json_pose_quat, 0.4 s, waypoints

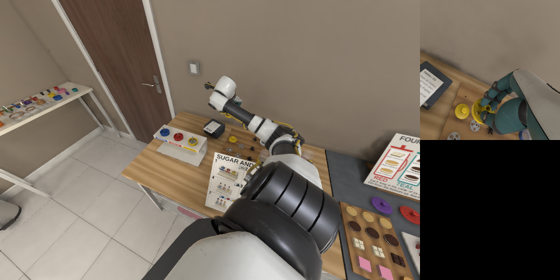R 392 -631 284, 0 0 -100, 14 -99 0, 5, tips 15 37 124, 24 56 125, 6 57 125, -10 43 55, -22 42 51. Base. Head -49 47. Camera 43 -67 757, 45 -51 -73, -75 -66 0
{"arm": {"position": [0.392, -0.631, 0.284], "rotation": [0.002, -0.997, -0.072, -0.002], "gripper": 0.005, "thumb": [0.015, 0.037, 0.124], "index": [0.024, 0.056, 0.125], "middle": [0.006, 0.057, 0.125], "ring": [-0.010, 0.043, 0.055], "little": [-0.022, 0.042, 0.051]}, "base": [0.000, 0.000, 0.000], "head": [-0.854, 0.818]}

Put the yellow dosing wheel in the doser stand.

{"arm": {"position": [0.443, -0.591, 0.328], "rotation": [0.002, -0.996, -0.094, 0.000], "gripper": 0.000, "thumb": [0.014, 0.046, 0.121], "index": [0.023, 0.052, 0.123], "middle": [0.006, 0.054, 0.123], "ring": [-0.010, 0.043, 0.056], "little": [-0.021, 0.041, 0.052]}}
